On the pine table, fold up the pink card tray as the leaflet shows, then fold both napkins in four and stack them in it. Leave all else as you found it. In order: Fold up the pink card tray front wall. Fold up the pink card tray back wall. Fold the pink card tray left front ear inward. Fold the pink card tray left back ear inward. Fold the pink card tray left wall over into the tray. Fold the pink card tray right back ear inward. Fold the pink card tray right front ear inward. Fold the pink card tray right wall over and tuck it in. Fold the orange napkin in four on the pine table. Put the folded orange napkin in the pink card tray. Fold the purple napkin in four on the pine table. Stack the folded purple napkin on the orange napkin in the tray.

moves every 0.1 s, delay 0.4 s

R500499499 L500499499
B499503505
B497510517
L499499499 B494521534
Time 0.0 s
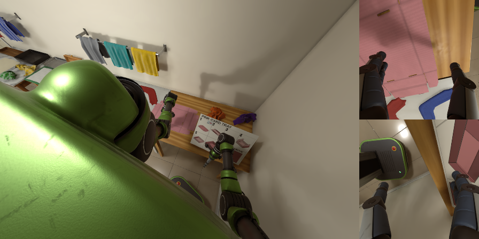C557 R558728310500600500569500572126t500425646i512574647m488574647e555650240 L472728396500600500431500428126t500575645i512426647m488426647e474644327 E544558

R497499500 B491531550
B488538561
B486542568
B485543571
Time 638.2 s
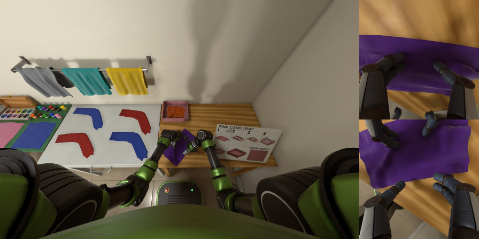C557 R516722327484597519573499568057t500462645i512537647m488537647e555657244 L495734345504600494565502576059t500538645i512462646m488463647e449656257 E500557

Lt500488498i500510499m500509499
Lt500484497i500513499m500512498
Lt500485497i500513499m500511498
Lt500492499m500508499
L500502498t500498501
Lt500501501m500501500
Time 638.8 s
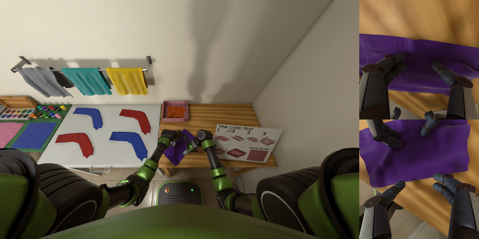C557 R516722327484597519573499568057t500462645i512537647m488537647e555657244 L495734345504600494564502576042t500528644i512467645m488470646e449656257 E500557

Lt500505502i500499501m500497501
Lt500509502i500495502m500493502
Lt500510502i500494502m500492502
Lt500510502i500494502
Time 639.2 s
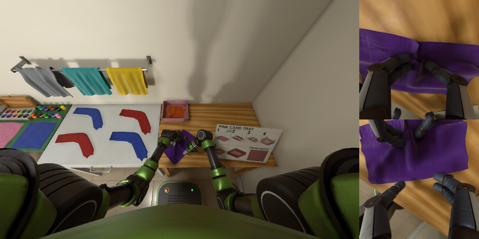C557 R516721327484597519573499568057t500462645i512537647m488537647e555657244 L495734344504600494564502576027t500521643i512475645m488478645e449656258 E500557

Lt500509501i500494501m500497500
Li500494502
Lt500506501i500494501
Lt500498500i500500501m500503499
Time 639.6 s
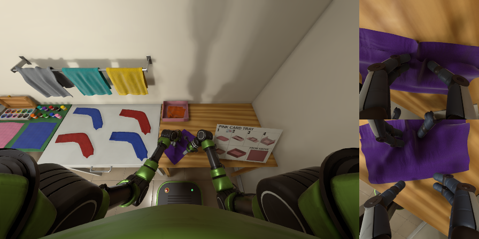C557 R516721327484597519573499568057t500462645i512537647m488537647e555657244 L495734345504600494565502576039t500528645i512473646m488471647e449656257 E500557

Lt500489498i500506499m500508498
Lt500481495i500513497m500514497
Lt500479493i500516496m500515496
Lt500487497i500511498m500510498
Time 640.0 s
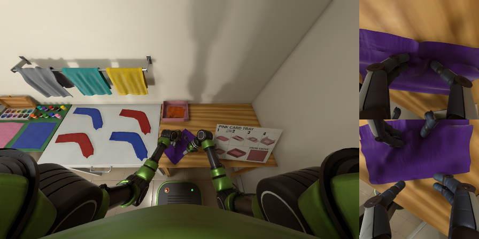C557 R516721327484597519573499568057t500462645i512537647m488537647e555657244 L495734345504600494565502576045t500533645i512471646m488470646e449656257 E500557

Lt500497500i500505500m500504500
Lt500503503i500500502m500500502
Lt500504503i500499502m500498502
Lt500507503i500495502m500495502
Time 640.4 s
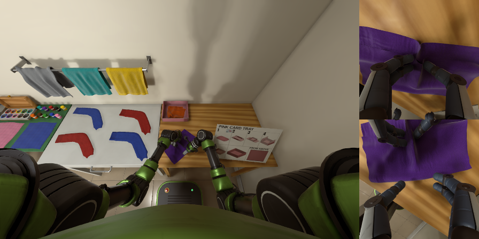C557 R516721327484597519573499568057t500462645i512537647m488537647e555657244 L495735344504600494565502576011t500512640i512485643m488485643e449656257 E500557

Lt500510503i500491503m500492502
Lt500511503i500489503m500491502
Lt500511503i500489503
Lt500509502i500490502
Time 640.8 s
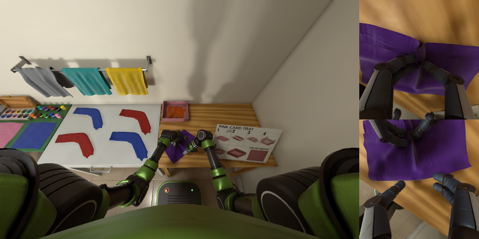C557 R516721327484597519573499568057t500462645i512537647m488537647e555657244 L495734344504600494565502576014t500515643i512485644m488484645e449656257 E500557

Lt500508502i500491502
Lt500507501i500492502
Lt500499500i500500501m500503499
Lt500491498i500507499m500507498
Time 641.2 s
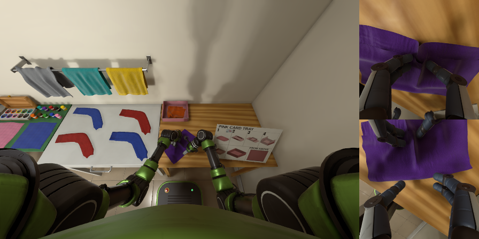C557 R516721327484597519573499568057t500462645i512537647m488537647e555657244 L495734345504600494565502576031t500524645i512477646m488475647e449656257 E500557

L499503498t500483495i500512497m500512497
Lt500481493i500515496m500513496
Lt500484494i500514496m500513496
Lt500492497i500508498m500508498
Lt500500502i500502501m500502501
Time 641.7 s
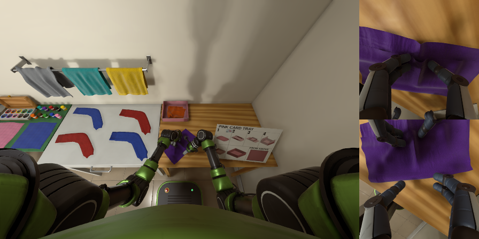C557 R516721327484597519573499568057t500462645i512537647m488537647e555657244 L495734345504600494565502576028t500523645i512477646m488479646e449657257 E500557

Lt500502503
Lt500504503i500499502m500498502
Lt500498500i500502500m500502500
Lt500499500i500502500m500502500
